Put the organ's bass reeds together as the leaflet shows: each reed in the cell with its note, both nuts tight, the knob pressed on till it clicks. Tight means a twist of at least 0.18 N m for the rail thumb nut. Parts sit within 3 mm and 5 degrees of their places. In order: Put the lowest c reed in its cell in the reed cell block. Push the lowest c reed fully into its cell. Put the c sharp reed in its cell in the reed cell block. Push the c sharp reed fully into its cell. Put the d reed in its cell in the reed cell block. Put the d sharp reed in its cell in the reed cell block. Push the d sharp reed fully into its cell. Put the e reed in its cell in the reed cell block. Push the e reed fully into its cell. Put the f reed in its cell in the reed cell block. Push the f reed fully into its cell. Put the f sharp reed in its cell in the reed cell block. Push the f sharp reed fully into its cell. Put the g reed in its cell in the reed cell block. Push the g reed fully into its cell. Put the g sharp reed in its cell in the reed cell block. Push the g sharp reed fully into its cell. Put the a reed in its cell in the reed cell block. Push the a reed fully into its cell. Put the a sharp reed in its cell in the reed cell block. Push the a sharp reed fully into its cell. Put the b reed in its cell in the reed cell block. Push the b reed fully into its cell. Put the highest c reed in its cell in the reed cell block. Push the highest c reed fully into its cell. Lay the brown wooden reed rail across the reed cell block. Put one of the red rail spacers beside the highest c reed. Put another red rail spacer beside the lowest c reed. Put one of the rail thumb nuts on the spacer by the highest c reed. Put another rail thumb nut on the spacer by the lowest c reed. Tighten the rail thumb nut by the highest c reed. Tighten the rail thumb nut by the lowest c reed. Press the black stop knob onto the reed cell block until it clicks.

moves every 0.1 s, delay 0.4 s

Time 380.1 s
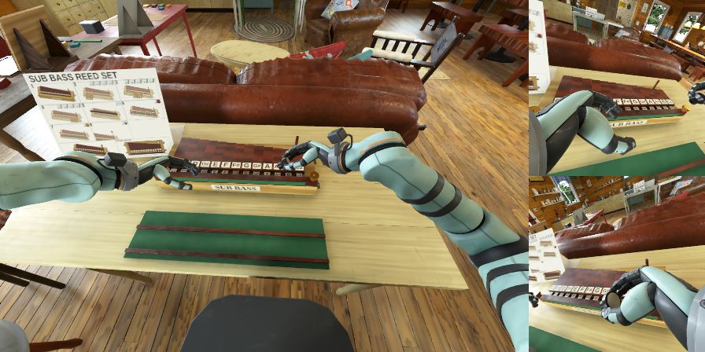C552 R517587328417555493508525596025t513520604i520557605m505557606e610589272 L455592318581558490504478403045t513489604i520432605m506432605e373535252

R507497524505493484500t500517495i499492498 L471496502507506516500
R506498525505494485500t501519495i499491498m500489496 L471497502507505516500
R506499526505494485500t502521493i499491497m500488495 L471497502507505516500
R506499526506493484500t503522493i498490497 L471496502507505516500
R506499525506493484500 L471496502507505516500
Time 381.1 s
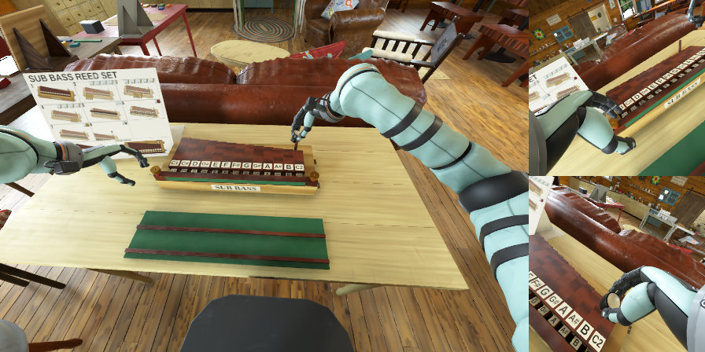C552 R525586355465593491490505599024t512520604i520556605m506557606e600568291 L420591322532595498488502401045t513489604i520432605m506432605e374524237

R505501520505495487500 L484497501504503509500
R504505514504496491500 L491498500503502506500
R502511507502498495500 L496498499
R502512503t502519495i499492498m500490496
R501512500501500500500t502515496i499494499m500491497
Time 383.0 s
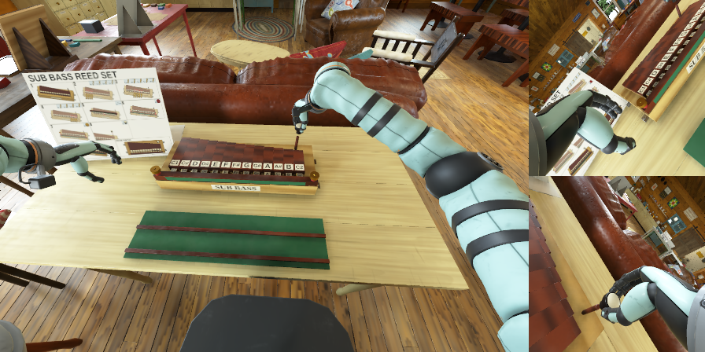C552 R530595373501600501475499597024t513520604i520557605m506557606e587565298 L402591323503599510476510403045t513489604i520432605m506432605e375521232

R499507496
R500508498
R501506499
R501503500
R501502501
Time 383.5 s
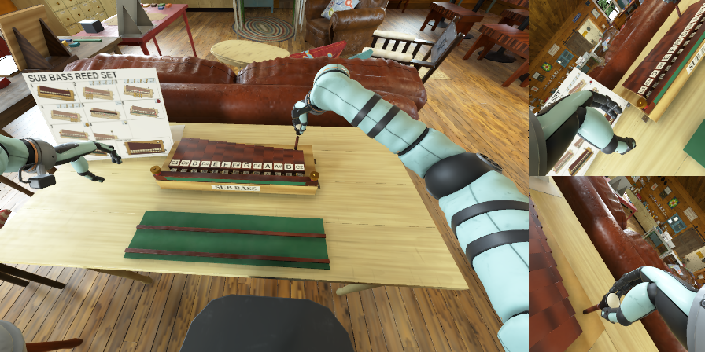C552 R529596373501600501475499597024t513520604i520557605m506557606e587565298 L403590323503599510476510403045t513489604i520432605m506432605e375521232

R502501501
R502500501
R500498500
R499498498
R500499497
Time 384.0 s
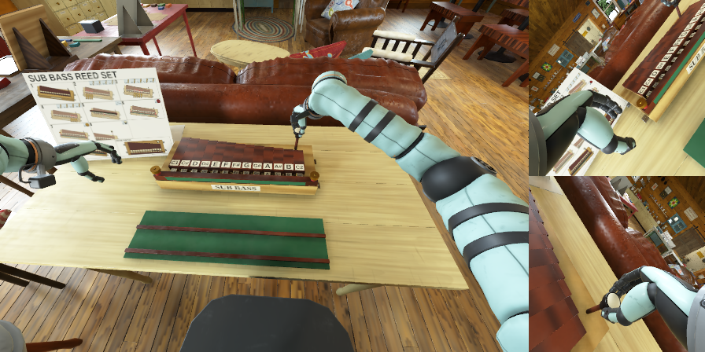C552 R529600373501600501475499597024t513520604i520557605m506557606e586567297 L403590323503599510476510403045t513489604i520432605m506432605e375521232

R502499497
R503499497
R503499499
R502499500t500517495
R501500501t500516496i499493498
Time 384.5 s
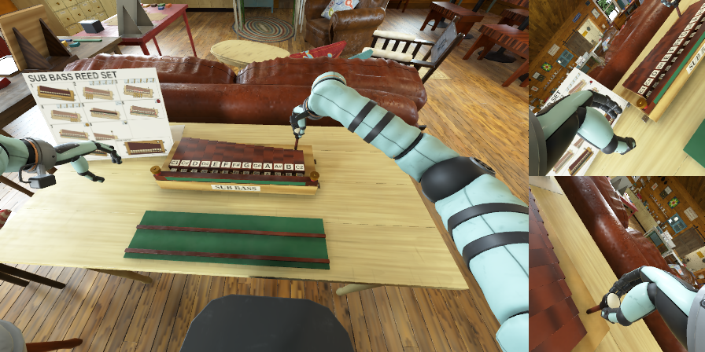C552 R529600373501600501475499597024t513520604i520556605m506557606e586567297 L403590323503599510476510403045t513489604i520432605m506432605e375521232

R501501500
R500501498
hold
R501499499
hold
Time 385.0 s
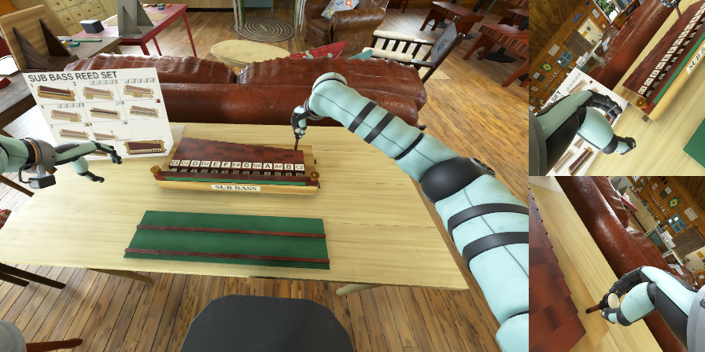C552 R530600374501600501475499597024t513520604i520556605m506557606e586568297 L403590323503599510476510403045t513489604i520432605m506432605e375521232

hold
R501500499
R501503498
R501504498
R501505498
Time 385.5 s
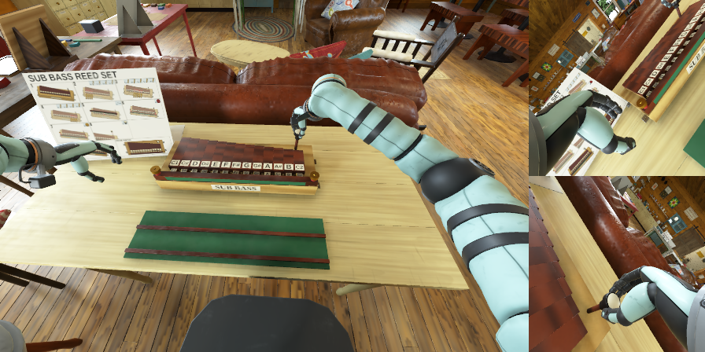C552 R529601373501600501475499597024t512520604i520556605m506557606e586568297 L403590323503599510476510403045t513489604i520432605m506432605e375521232

Rt501519495i499492498m499490496
Rt502521494i499491498m499488496 L501499499500500501500
Rt502522493i499490497m500488495
L501498500
hold
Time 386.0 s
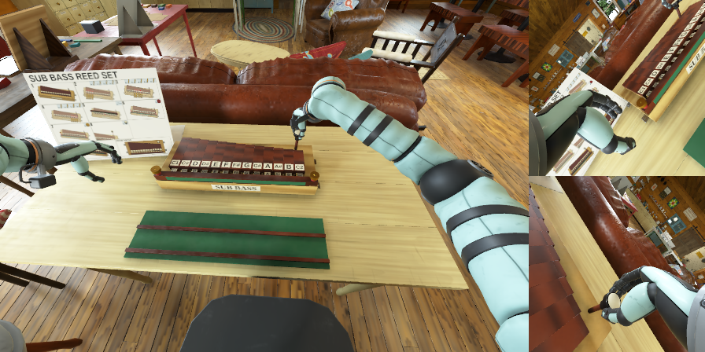C552 R529602373501600502475499597024t512520604i520556605m506558606e587569297 L403590324503599510476510403045t513489604i520432605m506432605e375521232

R501501499
R501499499
R501498499
R501496499
hold
Rt502520494i498492498m499489496
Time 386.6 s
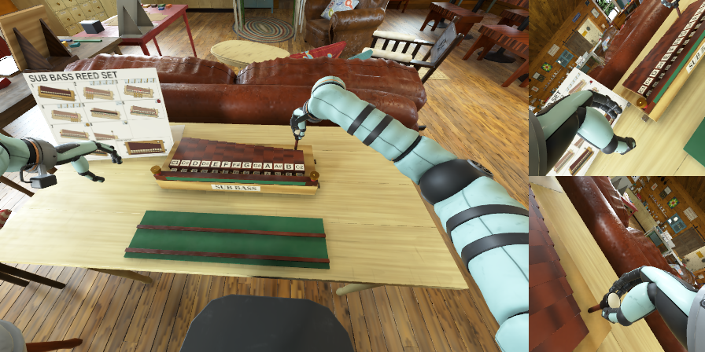C552 R529602373501600501475499597024t512520604i521556605m506557605e586569297 L403590324502600510476510403045t513489604i520432605m506432605e375521232

Rt502522493i498491498m499488496
hold
Rt501517496i499493498m500491497
Rt500506499i500498499m500497499
R501498499t500500499i500500499m500500499
Rt500499500i500501500m500501500
Rt500499500i500502500m500502500
Rt500499500i500502500m500502500
Rt500496500i500506500m500506500
Rt500492500i500510501m500509500
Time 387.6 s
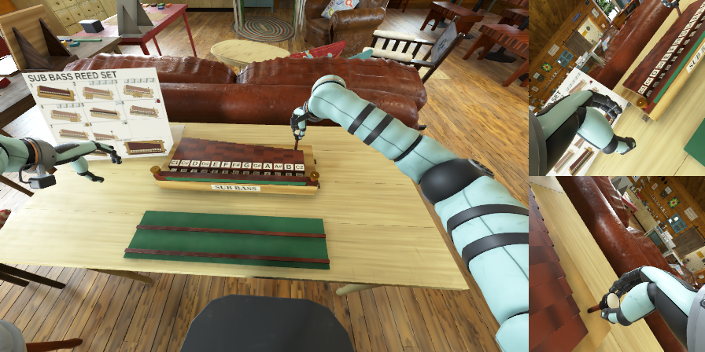C552 R529601373501600501475499597027t513518604i521557605m506558606e586568297 L403590323502600510476510403045t513489604i520432605m506432605e375521232

hold
Ri499505500
Rt500498500
hold
R501496498
R501484498
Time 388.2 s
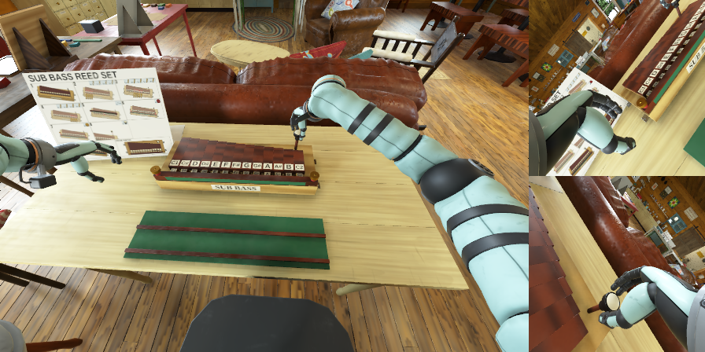C552 R529601373501600501475499597043t512511605i521567606m506567606e586568297 L403590323502600510476510403045t513489604i520432605m506432605e375521232

R503471497
R512464491
R521463484
R531471476
R538481471
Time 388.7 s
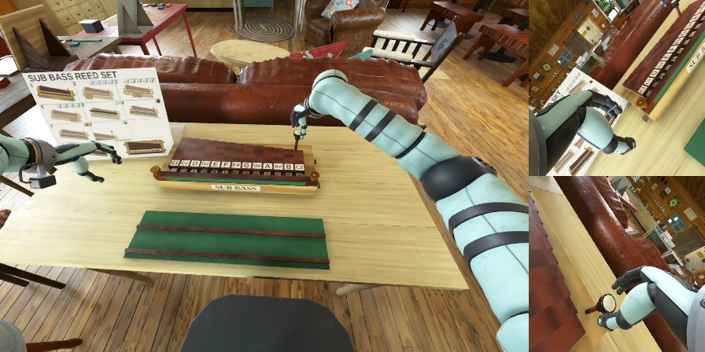C552 R529597373501600501475499597046t512509605i520568605m506569606e587567297 L403590323502600510476510403045t513489604i520432605m506432605e375521232

R541487469
R540489470
R535490474
R528492479
R516495487
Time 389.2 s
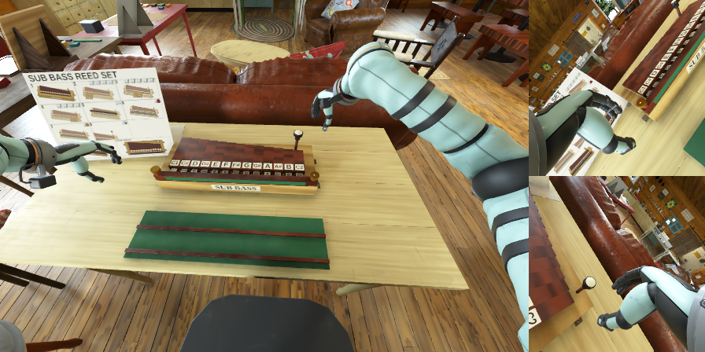C552 R544582362501600502475498597046t512509605i520568605m506569606e601560292 L403590323502600510476510403045t513489604i520432605m506432605e375521232

hold
R501499499
hold
hold
hold
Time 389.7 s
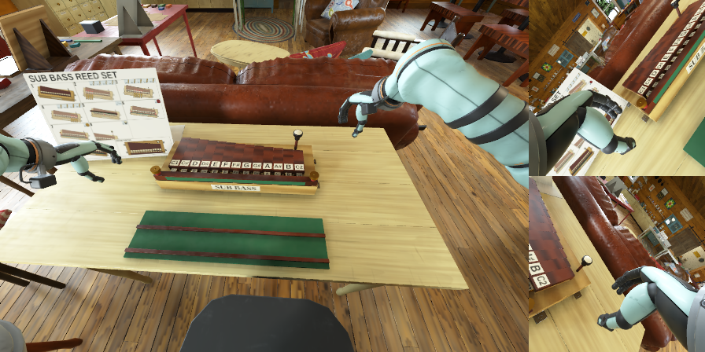C552 R558579352501600502475498597046t512509605i520568605m506569606e616557281 L402590324502600510476510403045t513489604i520432605m506432605e374521232

hold
hold
hold
hold
hold
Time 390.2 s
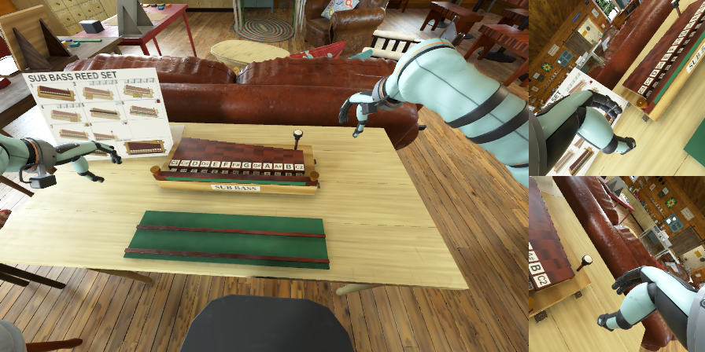C552 R558579352501600501475499597046t512509605i520568605m506569606e616557281 L402590323502600510476510403045t513489604i520432605m506432605e375521232

hold
hold
hold
hold
hold
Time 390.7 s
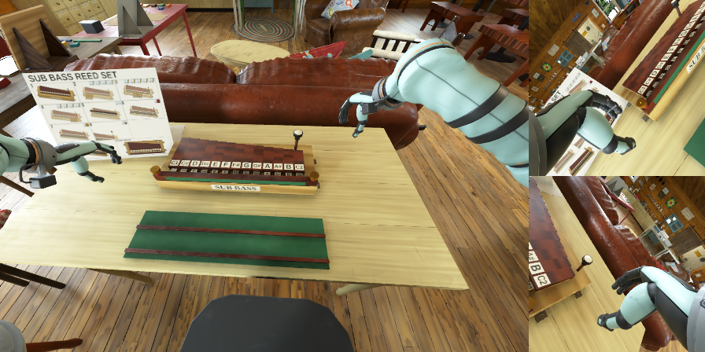C552 R558579352501600501475499597046t512509605i520568605m506569606e616557281 L402590323502600510476510403045t513489604i520432605m506432605e375521232

done
